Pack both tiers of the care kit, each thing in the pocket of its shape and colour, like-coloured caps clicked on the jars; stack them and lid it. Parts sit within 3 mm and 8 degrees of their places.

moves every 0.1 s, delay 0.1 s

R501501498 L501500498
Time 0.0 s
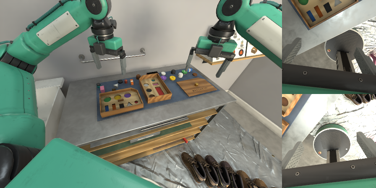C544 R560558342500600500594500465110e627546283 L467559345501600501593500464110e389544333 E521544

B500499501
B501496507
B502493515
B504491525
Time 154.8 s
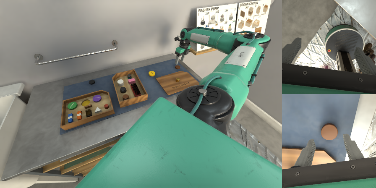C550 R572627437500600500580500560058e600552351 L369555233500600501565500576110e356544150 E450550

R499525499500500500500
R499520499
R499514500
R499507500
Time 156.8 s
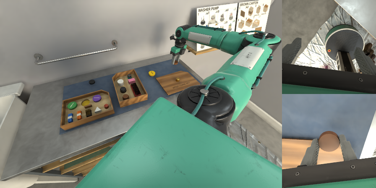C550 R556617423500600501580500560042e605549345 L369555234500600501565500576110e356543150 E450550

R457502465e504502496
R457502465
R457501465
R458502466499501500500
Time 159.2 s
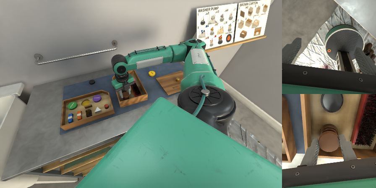C550 R471623350500600499581501558042e559567374 L369555234500600501565500576110e356544150 E450550

hold
hold
R498502501
R497502502
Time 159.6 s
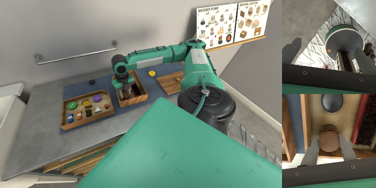C550 R471623350500600499581501558042e559567374 L369555234500600501565500576110e356544150 E450550

hold
hold
hold
R499502500
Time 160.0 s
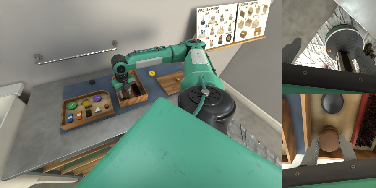C550 R471624351500600499581501558042e559567374 L369555234500600501565500576110e356544150 E450550

R499504500
R499505500
R498506500
R498507500
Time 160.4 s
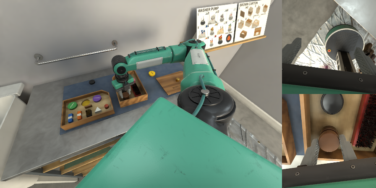C550 R471625351500600499581501558042e559567374 L369555234500600501565500576110e356544150 E450550

R499509500
R499510500
R499510500
hold
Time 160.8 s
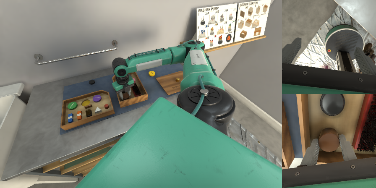C550 R471628351499600500581501558042e559568374 L369555234500600501565500576110e356544150 E450550

hold
R499506500
hold
hold
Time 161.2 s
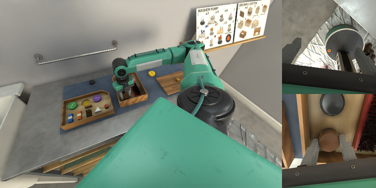C550 R471628351500600500581501558042e559568374 L369555234500600501565500576110e356544150 E450550

R499503500
R499499500
R499496500
R499494499
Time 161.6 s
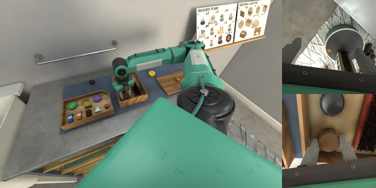C550 R471627351500600499581501558042e559568374 L369555234500600501565500576110e356543150 E450550

hold
hold
R498501500
hold
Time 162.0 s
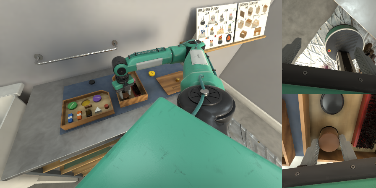C550 R471626351500600499581501558042e559568374 L369555234500600501565500576110e356544150 E450550

hold
R498503500
R498506500
R499506500
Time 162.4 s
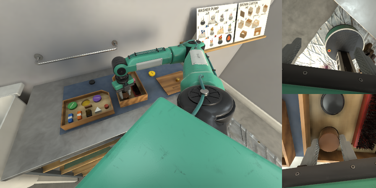C550 R471627351500600499581501558042e559568374 L369555234500600501565500576110e356544150 E450550

R499505500
hold
hold
hold
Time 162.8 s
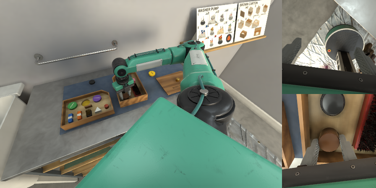C550 R471628351500600499581501558042e559568374 L369555234500600501565500576110e356544150 E450550

R499502500500500500514
R499502500500500500512
hold
hold
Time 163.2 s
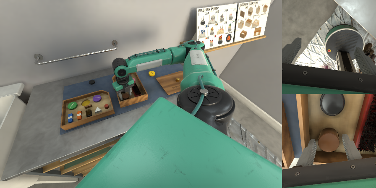C550 R471628351499600499581501558054e559568374 L369555234500600501565500576110e356544150 E450550

R498497500
R498490500
R502483505
R510478515500502500500
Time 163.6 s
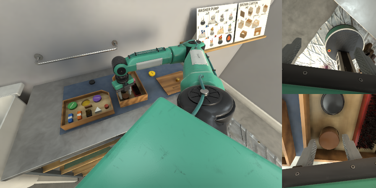C550 R472623352499600499581501558054e560567374 L369555234500600501565500576110e356544150 E450550

R518481526500503499500
R524491535500504499500
R527499540500505500500
R529502541500505500500
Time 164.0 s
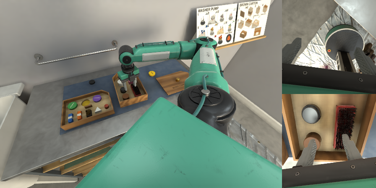C550 R482618366499600499585501553054e573562369 L369555234500600501565500576110e356544150 E450550

R529502541501504500500
R528501541501504499500
R528501541501505499500
R528501541500505500500
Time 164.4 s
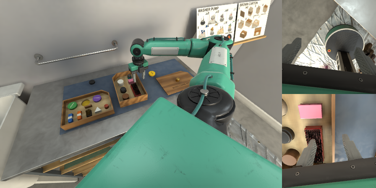C550 R495618384500600500588500547054e583559364 L369555234500600501565500576110e356544150 E450550

R529501540500504500500
R529501541501504499500
R528501540501505499500
R527501539500505500500
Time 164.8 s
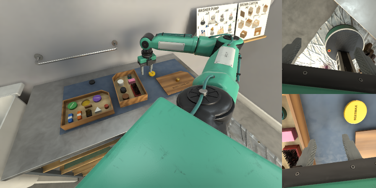C550 R508618402500600500591500541054e588557361 L369555234500600501565500576110e356544150 E450550

R523501533500504500500
R515501523
R508501513501501499500
hold
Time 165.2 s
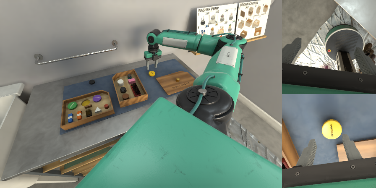C550 R515619413500600499593501537054e589556360 L369555234500600501565500576110e356544150 E450550

hold
hold
hold
hold
